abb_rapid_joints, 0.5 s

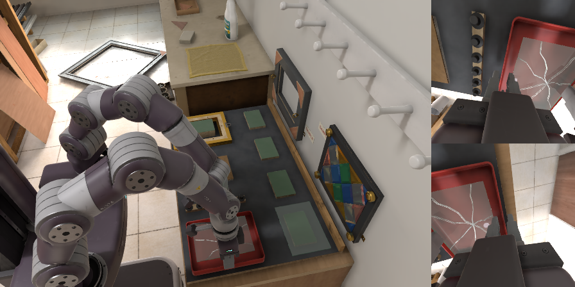R joints -11 23 30 99 -18 32 26, 423 -158 70, -1 -17 -99, 1 -99 17, 20. L joints -30 33 23 91 -6 37 35, 421 -4 65, -1 7 -100, 1 -100 -7, 20. Torso joints 635. Base. Camera 366 -543 923, 8 70 -71, 98 -17 -5
T_ROB_R: MoveAbsJ [-10.8,23.2,29.8,98.6,-18.3,31.9,26.3], vmax, fine, tool0;
T_ROB_R: g_MoveTo 20.2;
T_ROB_L: MoveAbsJ [-30.0,32.8,22.6,90.5,-5.7,36.5,35.2], vmax, fine, tool0;
T_ROB_L: g_MoveTo 20.1;
Set_torso [635.2];
Set_base [0.0,0.0,0.0];

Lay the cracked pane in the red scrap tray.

T_ROB_R: MoveAbsJ [-10.8,27.3,32.1,96.5,-19.6,27.2,28.3], vmax, fine, tool0;
T_ROB_R: g_MoveTo 22.0;
T_ROB_L: MoveAbsJ [-30.1,36.7,24.3,88.8,-5.3,32.0,34.9], vmax, fine, tool0;
T_ROB_L: g_MoveTo 22.0;
Set_base [0.0,0.1,0.0];
